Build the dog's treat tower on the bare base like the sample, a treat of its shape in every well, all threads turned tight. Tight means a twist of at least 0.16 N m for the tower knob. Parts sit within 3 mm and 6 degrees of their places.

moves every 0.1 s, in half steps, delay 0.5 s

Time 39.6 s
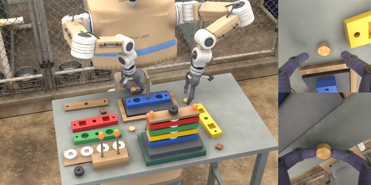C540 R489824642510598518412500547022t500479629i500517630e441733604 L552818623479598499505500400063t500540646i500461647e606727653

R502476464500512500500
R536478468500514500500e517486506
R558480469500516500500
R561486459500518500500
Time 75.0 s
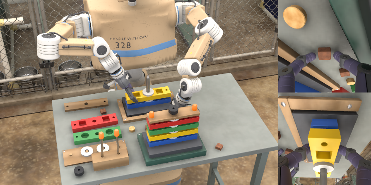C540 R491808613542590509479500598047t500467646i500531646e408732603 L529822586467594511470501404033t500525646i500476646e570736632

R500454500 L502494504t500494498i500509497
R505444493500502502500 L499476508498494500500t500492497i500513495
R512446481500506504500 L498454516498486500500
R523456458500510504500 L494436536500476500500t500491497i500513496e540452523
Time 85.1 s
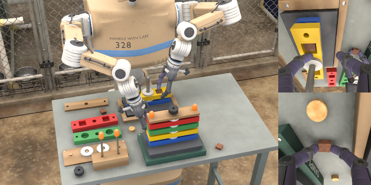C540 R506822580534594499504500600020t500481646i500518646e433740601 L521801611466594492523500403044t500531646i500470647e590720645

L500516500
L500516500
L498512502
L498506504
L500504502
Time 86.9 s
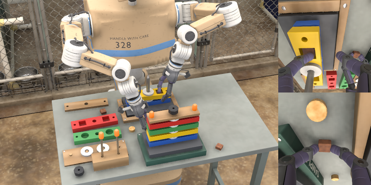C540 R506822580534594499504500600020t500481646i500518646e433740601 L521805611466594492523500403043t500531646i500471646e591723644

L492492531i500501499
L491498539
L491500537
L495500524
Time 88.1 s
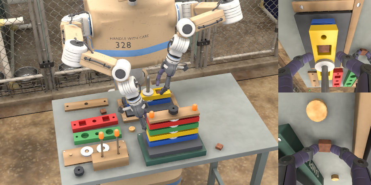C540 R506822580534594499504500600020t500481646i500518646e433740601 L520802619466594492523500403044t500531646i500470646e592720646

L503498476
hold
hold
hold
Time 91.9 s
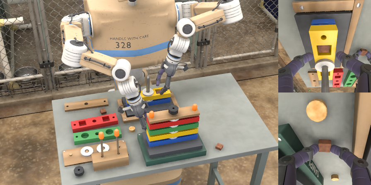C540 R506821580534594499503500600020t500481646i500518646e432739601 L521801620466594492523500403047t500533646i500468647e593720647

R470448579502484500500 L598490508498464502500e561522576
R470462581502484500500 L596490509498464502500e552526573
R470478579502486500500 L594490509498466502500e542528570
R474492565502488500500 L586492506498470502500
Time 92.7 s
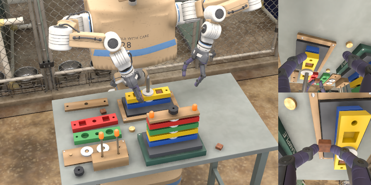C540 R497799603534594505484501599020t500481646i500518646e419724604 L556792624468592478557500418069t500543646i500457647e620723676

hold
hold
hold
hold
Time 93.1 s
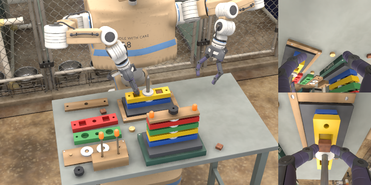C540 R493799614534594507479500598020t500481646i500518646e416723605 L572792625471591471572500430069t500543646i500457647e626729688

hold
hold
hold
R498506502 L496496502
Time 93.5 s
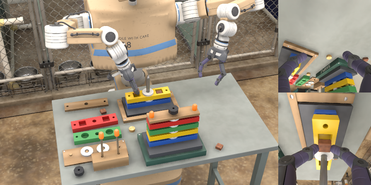C540 R493799614533594508478500598020t500481646i500518646e416723605 L574793625473591470574500433069t500543646i500457647e627730689

R498514504
R498514504
R498510502498500498500
R498506502
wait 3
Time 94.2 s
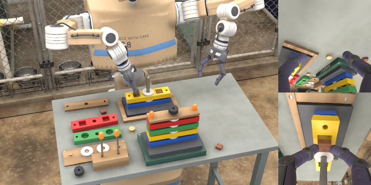C540 R493801614533594508478500598020t500481646i500518646e417724604 L574793625473591470574500433069t500543646i500457647e627730688

Rt500505498i500494498
Rt500499500i500499500
Rt500498500i500502500
Rt500496500i500504500
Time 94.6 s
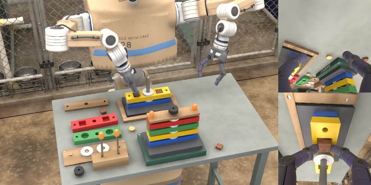C540 R494803614534594507478501598020t500481646i500518646e417725604 L574793625473591470574500433069t500543646i500457647e627730688

Rt500493500i500508500
R498498502500500502500t500493500i500508500
Ri500505500
Rt500498500
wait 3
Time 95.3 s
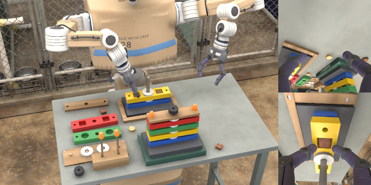C540 R494803614534594507478501598032t500475646i500523646e417725604 L574793625473591470574500433069t500543646i500457647e627730688

R480484498t500494500i500506500
R461472491t500491500i500510500
R444468483500500496500
R437474474
R435492454503500494500
R435508436503500492500
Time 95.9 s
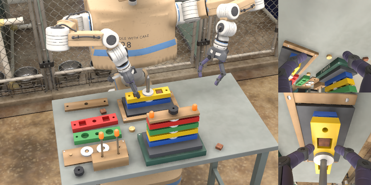C540 R493803614533594507478500598038t500472646i500527647e417725604 L574793625473591470574500433069t500543646i500457647e627730688

R438520426501500492500e442528511
R441526422501500492500e454526511
R441528420501502492500
R439530420501502492500
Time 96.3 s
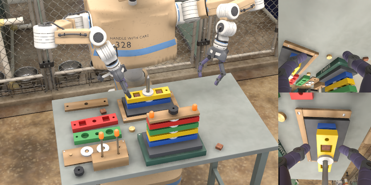C540 R480797607536593508478500598056t500463646i500536646e401725607 L574793625473591470574500433069t500543646i500457647e627730688

R441528422501502492500
R443526425499502494500
R446528429499502494500
R451530436499502494500
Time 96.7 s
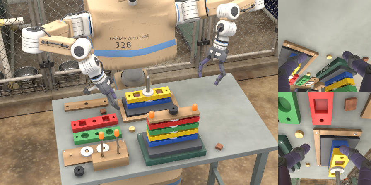C540 R470802593541591509478500598057t500463646i500536646e392730609 L574793625473591470574500433069t500543646i500457647e627730688

R464530451501500494500
R477526471
R490514487
R496504498498502500500
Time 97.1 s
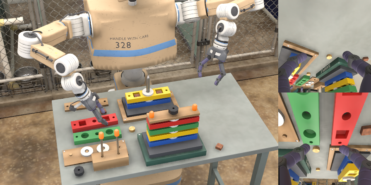C540 R458808577546588510479500598057t500463646i500536646e387735610 L574793625473591470574500433069t500543646i500457647e627730688

hold
hold
hold
hold
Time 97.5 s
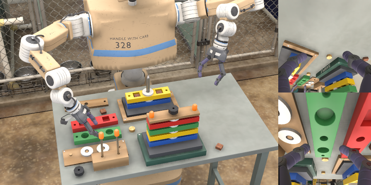C540 R451814567549586511479500598057t500463646i500536646e389739608 L574793625473591470574500433069t500543646i500457647e627730688

R500510502
R500524502
R500530502
R500526502
R500514504
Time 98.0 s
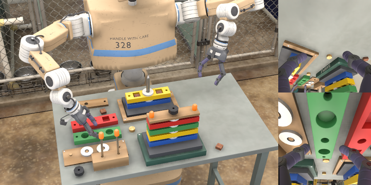C540 R451815567549586510480500598057t500463646i500536646e388740608 L574793625473591470574500433069t500543646i500457647e627730688

R500504504
hold
hold
Rt500505500i500490500
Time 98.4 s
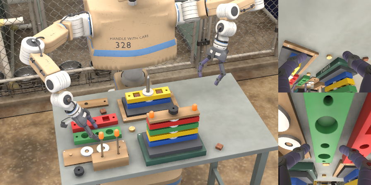C540 R451819567549587510480500598057t500463646i500536646e389742607 L574793625473591470574500433069t500543646i500457647e627730688

hold
Rt500505500i500495500
Rt500501500
Rt500512497i500484495
R500494502500500502500t500523493i500467488
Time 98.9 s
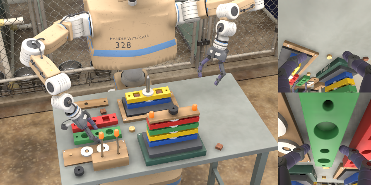C540 R451821567549586510480500598057t500463646i500536646e389743607 L574793625473591470574500433069t500543646i500457647e627730688

R500476502t500531488i500456479
R500452504i500457480
R503424506t500531489
R509408511i500457480
R521406523e507452509
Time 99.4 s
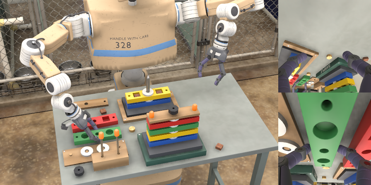C540 R451821567549586510480500598046t500467646i500530646e389743607 L574793625473591470574500433069t500543646i500457647e627730688

R534420534500498500500e507458509
R534442534e507472505
R531460530e506482503
R531466530
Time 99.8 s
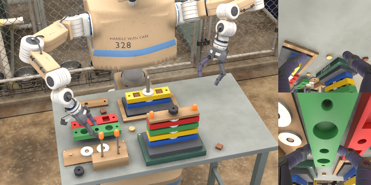C540 R451813567548587510480500598043t500469645i500529646e389739608 L574793625473591470574500433069t500543646i500457647e627730688

R536464537
R549452548502498498500
R561444560 L500496502
R569442567
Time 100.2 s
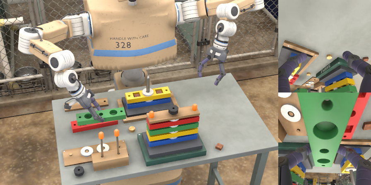C540 R458796573548587509480501598043t500469645i500529646e389730611 L574793625473591470574500433069t500543646i500457647e627730688

R572444569
R576450572
R578458574500498498500
R581466578e555474495
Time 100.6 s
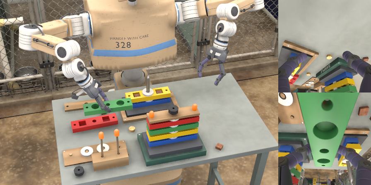C540 R465789580549587510479500598043t500469645i500529646e390727611 L574793625473591470574500433069t500543646i500457647e627730688

R581474578e561474495
R578482574
R569490565
R550500550
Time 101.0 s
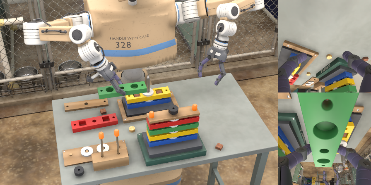C540 R480778593548587510479500598043t500469645i500529646e396722610 L574793625473591470574500433069t500543646i500457647e627730688

R532506534500498498500
R514506518
hold
hold
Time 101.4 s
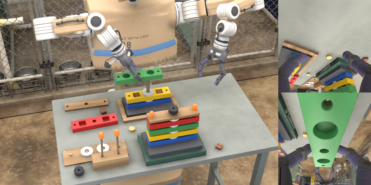C540 R497773609549587510478501598043t500469645i500529646e408717609 L574793625473591470574500433069t500543646i500457647e626730688

hold
hold
hold
R496498502
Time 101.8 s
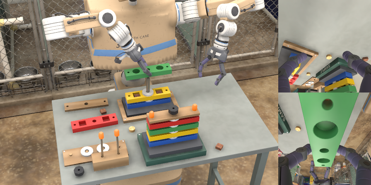C540 R506774617549587511478500597043t500469645i500529646e416716609 L574793625473591470574500433069t500543646i500457647e626730688

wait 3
R498506502500500502500
R498514502
R498520502
R498522502
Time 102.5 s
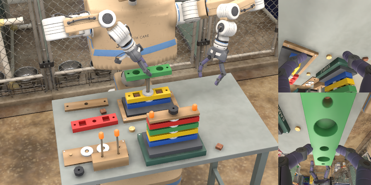C540 R506774616549586511478500597043t500469645i500529646e416716608 L574793625473591470574500433069t500543646i500457647e626730688

R498524502
R498528502
R498538502500500500500
R498548502
R496556502
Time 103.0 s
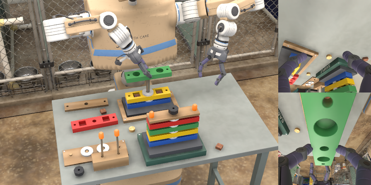C540 R506778616548587511477500597043t500469645i500529646e416718607 L574793625473591470574500433069t500543646i500457647e626730688

R496554502e505528489
R496542502
R498528502
R498518502
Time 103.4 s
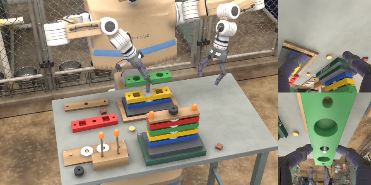C540 R506784616548587511477500597043t500469645i500529646e417721606 L574793625473591470574500433069t500543646i500457647e626730688

R498510502
hold
hold
R498500502500500502500t500523493i500466487
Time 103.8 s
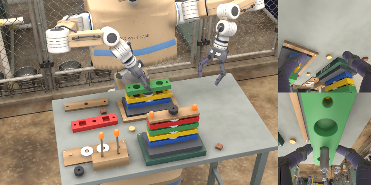C540 R506795617548587511477500597043t500470645i500529646e418727603 L574793625473591470574500433069t500543646i500457647e626730688

Rt500508498i500488497
Rt500499500i500501500
Rt500497500i500503500
Rt500495500i500504500
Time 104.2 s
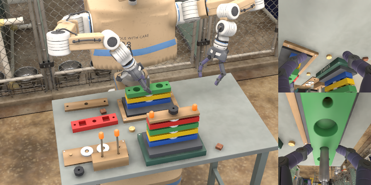C540 R506798616548587511477500597043t500470645i500529646e418729603 L574793625473591470574500433069t500543646i500457647e626730688

R498496502t500491500i500509500
R498476502t500493500
R498458502t500496501i500505501
R496466503
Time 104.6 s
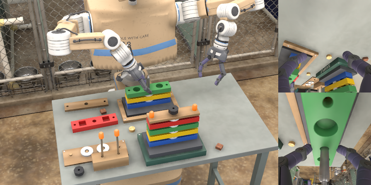C540 R506798616547587511478500597047t500468645i500531646e419729603 L574793625473591470574500433069t500543646i500457647e627730688

hold
hold
hold
Rt500499500i500502500
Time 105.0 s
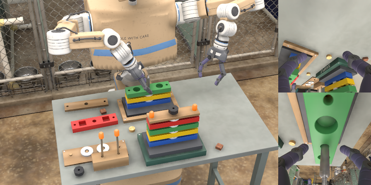C540 R506796616547587511477500597062t500460645i500539646e418728603 L574793624473591470574500433069t500543646i500457647e626730688

Rt500490502i500510502
R498498502t500478502i500522502
Rt500474501i500529500
Rt500478499i500525498
Rt500487498
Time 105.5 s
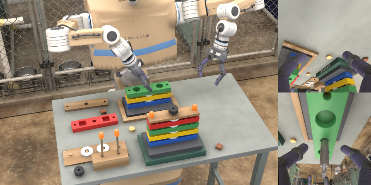C540 R506793616547587511477500597063t500460646i500539647e418726604 L574793625473591470574500433069t500543646i500457647e626730688

Rt500491498
hold
Rt500498499
R491496491500502500500t500513500i500489500 L489494495t500488500i500512500
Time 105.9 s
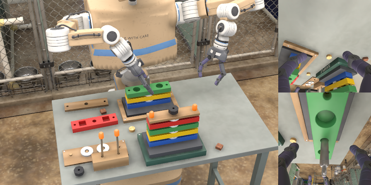C540 R506793616547587511477500597118t500433648i500567648e418726604 L574793625473591470574500433069t500543646i500457647e627730688

R481494476500506500500 L472488483498500502500
R470492462500510500500t500511499i500490499 L451484468t500488500i500512500
R467494460500512500500t500507499i500491499 L433482454496502502500t500497500i500504499
R467494458500512500500t500506499i500490499 L416486444496504503500t500494499i500509498e455466424
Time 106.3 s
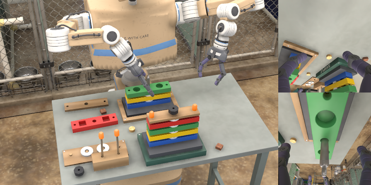C540 R506793616547587511477500597126t500424646i500573647e418726604 L574793625473591470574500433069t500543646i500457647e627730688

R467496458500512500500t500506500i500489500 L408492441495504505500t500498500i500503499
R460498447498516500500t500506500i500488500 L404500442495502505500t500495499i500507499
R448500429498520500500t500507500i500488496 L400508444493502505500t500501501i500499501
R439504418500522500500t500507500i500488493e455506509 L402518448493502505500i500498501
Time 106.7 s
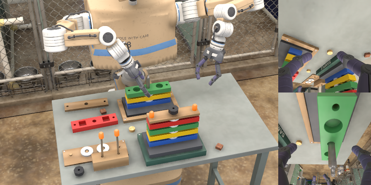C540 R502792611548587509482500598107t500438646i500561647e414726604 L568791619472591469574500433046t500531646i500469647e624727683

R436508414500524500500t500508500i500487485 L401524450493504505500
R436514412498526500500t500508498i500493491 L403530452493504505500
R434522410498526502500t500508495i500496493 L403536454493502505500e424520432
R436528412500526502500t500508492i500498496 L405538456495502505500
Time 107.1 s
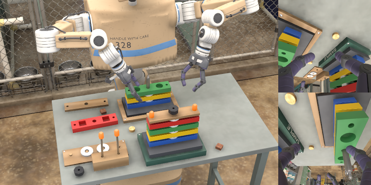C540 R494792599549587504493500600086t500446646i500548647e407727605 L549791607469589467572500431036t500527645i500474646e614721666

R440534416500526500500t500508490 L406540459493502505500
R442540416498526500500t500504494 L406542459493502505500
R443546419498526502500t500503495 L406544459493502505500
R447552423498524502500t500502497 L408544459493502505500
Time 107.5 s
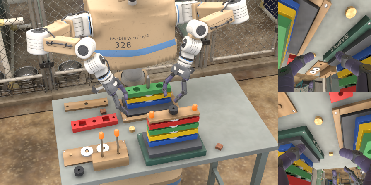C540 R481795580549587495510500599062t500456645i500534634e398730607 L528797596465587465571500429041t500529646i500472647e600723650

R452562430498524500500t500503495 L412544461493502505500e415546468
R466564452498522500500t500502501i500495499 L431542470496502503500e430538479
R481558474498518500500t500499501i500500499 L452538478496502503500
R495540491498510502500t500501500i500499500 L475528489
